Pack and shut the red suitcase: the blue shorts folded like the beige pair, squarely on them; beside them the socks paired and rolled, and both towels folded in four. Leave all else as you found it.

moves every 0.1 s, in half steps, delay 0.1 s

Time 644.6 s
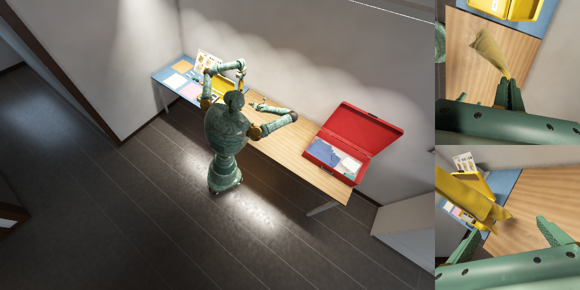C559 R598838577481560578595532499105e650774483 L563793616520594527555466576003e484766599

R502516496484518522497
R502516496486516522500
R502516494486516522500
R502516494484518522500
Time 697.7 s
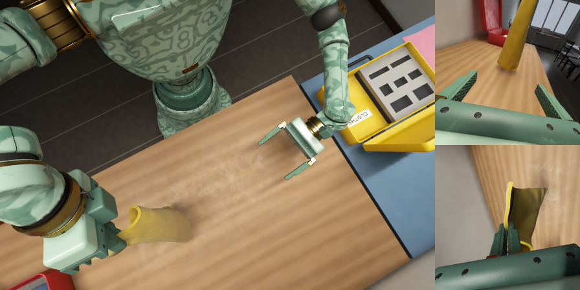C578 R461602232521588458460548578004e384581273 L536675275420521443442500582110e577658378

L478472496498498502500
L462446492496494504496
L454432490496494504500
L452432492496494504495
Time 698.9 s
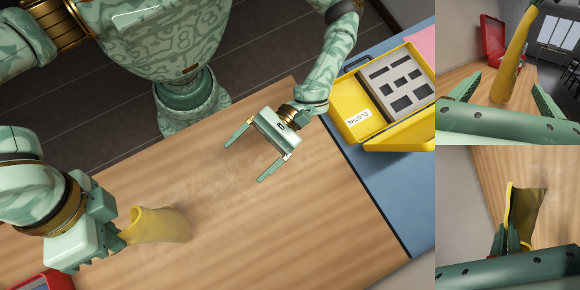C578 R461602232521588458460548578004e384581273 L511640268427510432432500573095e582645370

L448452480498494502500e506402452
L450454482498496502497e502364450
L450454484498494502500e486330448
L452454480498492502496e466338450
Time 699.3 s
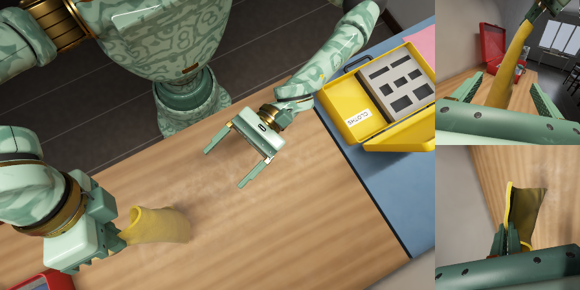C578 R461603232521588458460548578004e384581274 L500630263430508429429500570089e583625360

L452452478498492502500e450370454
L452452476498490502497
L450450476498490502500
L448450478498492502500
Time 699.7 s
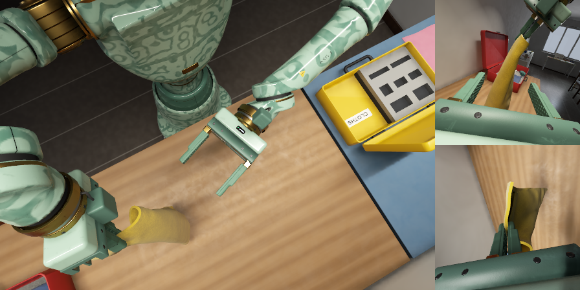C578 R461603232521588458460547578004e384581273 L489619258435505424424500565082e574596350

L460462484498494500500
L482482494
hold
hold
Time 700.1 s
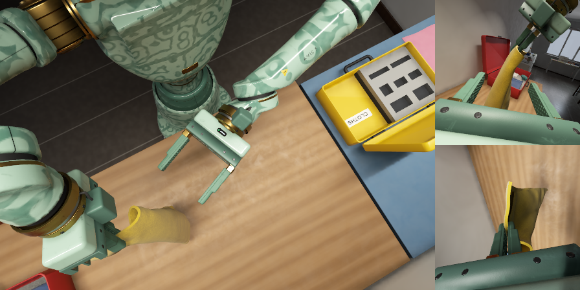C578 R460603232522588458460548578004e384581273 L482613255437504422422500563082e564585346

hold
hold
hold
L500498502
hold
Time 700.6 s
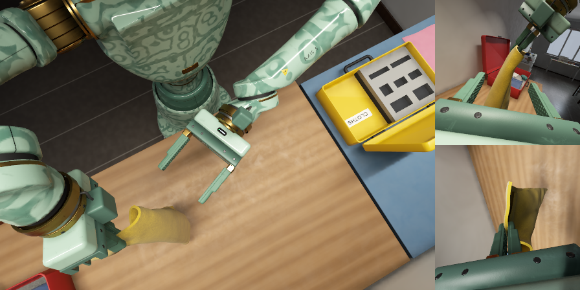C578 R461602232521588458460548578004e384581273 L483613255437504422422500563082e564585346

hold
L496498498500500500504
L484498486
L472498474500500500503
L466498468
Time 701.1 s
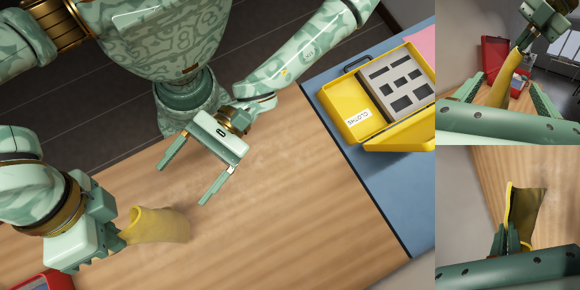C578 R461602232521588458460548578004e384581273 L481613254437504422422500563086e563585344

L466498466500500500504e464506472
L466498468e464506474
L466498468e462504476
L466498464e460510474
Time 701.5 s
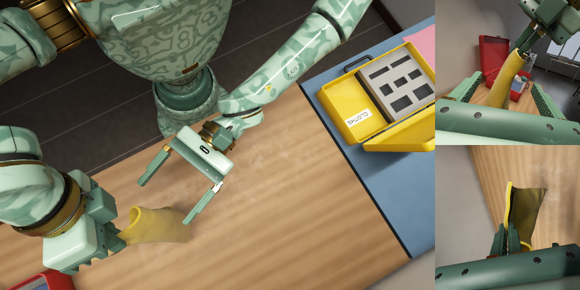C578 R461602232521588458460548578004e384581273 L474612246437504423422500563093e556587338

L464498460e456518470
L462498460e456520472
L462500462e458522474
L462498462e456526476
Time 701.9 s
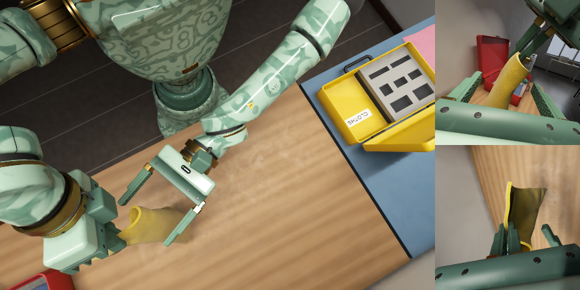C578 R461603232521588458460547578004e384581273 L466612237437504423422500563093e547590332

Re500496502 L466498462
L480498476
L494498494
hold
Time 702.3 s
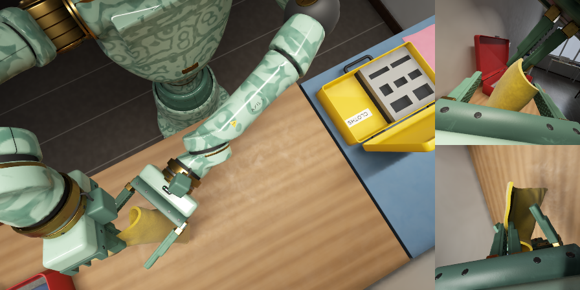C578 R461602232522588458460548578004e384581274 L460612229437504423422500563093e539596328

hold
hold
hold
hold
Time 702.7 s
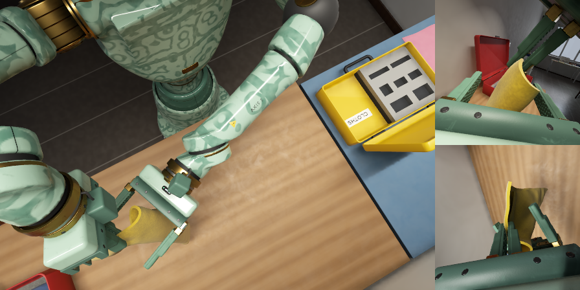C578 R461603232521588458460547578004e384581274 L460612230437504422422500563093e538596328

hold
hold
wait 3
L498498500500504502485
L498496498498508502470
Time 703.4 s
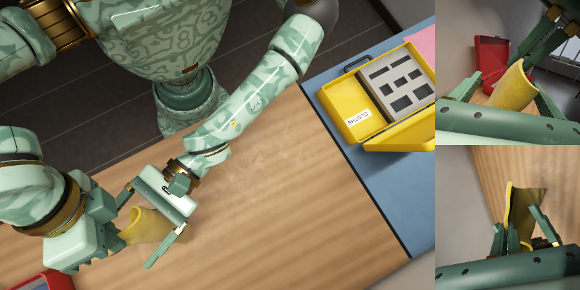C578 R461602232521588458460548578004e384581274 L460612230437504422422500563093e538596328

L500496498498510500500
L502496498500510500485
L500496498500508500500
L502496496500508500485
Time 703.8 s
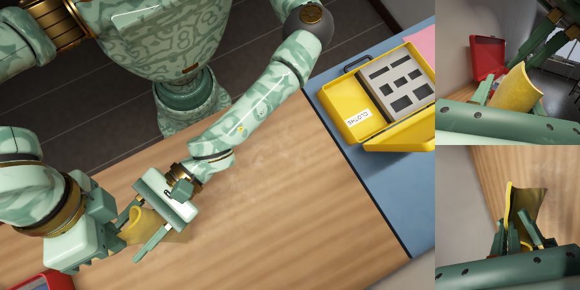C578 R461603232521588458460547578004e384581274 L459612229432504427427500568048e541607326

L500496498500510500500
L502498498500508500500
L502498498
hold
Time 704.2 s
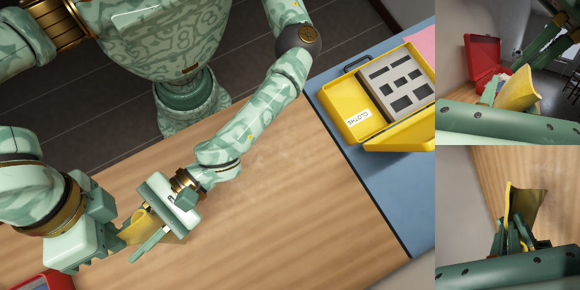C578 R461603232521588458460548578004e384581274 L460612228428504431431500573033e539617326

hold
L500498502498502500492
hold
L500498502500500502500
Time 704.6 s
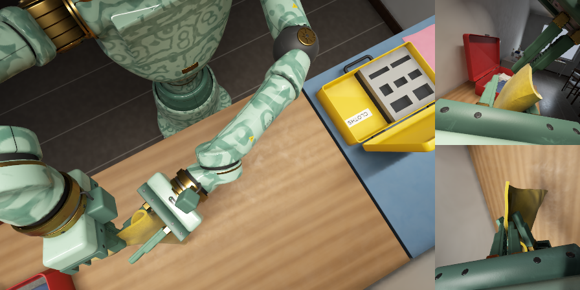C578 R461602232522588458460548578004e384581274 L460611228427504432432501573028e539619326

hold
hold
hold
hold
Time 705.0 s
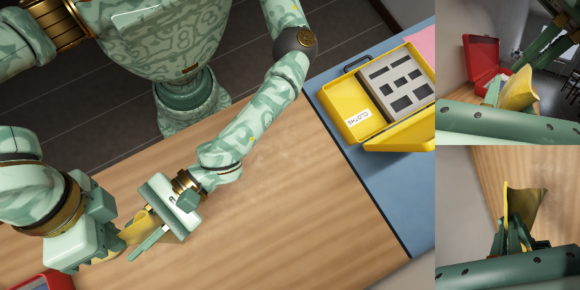C578 R461602232522588458460548578004e384581274 L460611228427503432432500573025e539619326

hold
hold
hold
hold
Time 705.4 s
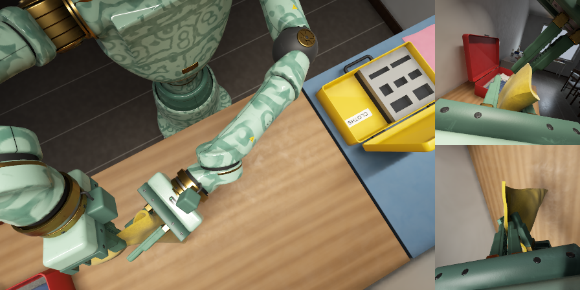C578 R461602232522588458460548578004e384581274 L460611228427503432432500573025e539619326

hold
hold
hold
hold
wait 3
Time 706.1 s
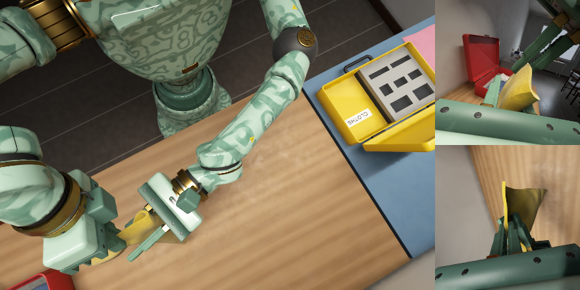C578 R461602232522588458460548578004e384581274 L460611228427503432432500573025e539619326

hold
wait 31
L500500502500500500491
hold
hold
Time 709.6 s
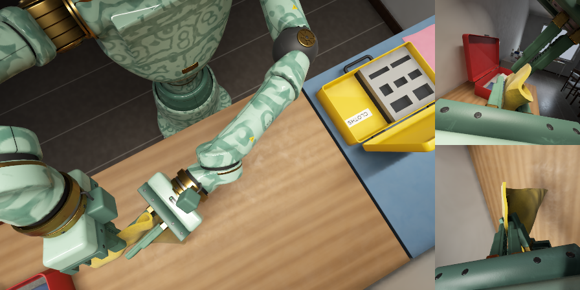C578 R461602232522588458460548578004e384581274 L460612228427503432432500573016e539619326

L500498500
L500498500500500500493
hold
R500498502
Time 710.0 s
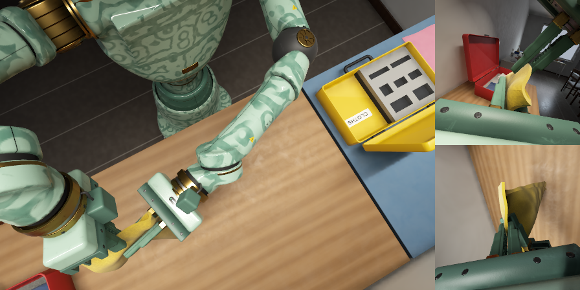C578 R461602232522588458460548578004e384581274 L460611228427503432432500573009e539619326

L500498502500500500495
L500498502500500500495
hold
hold
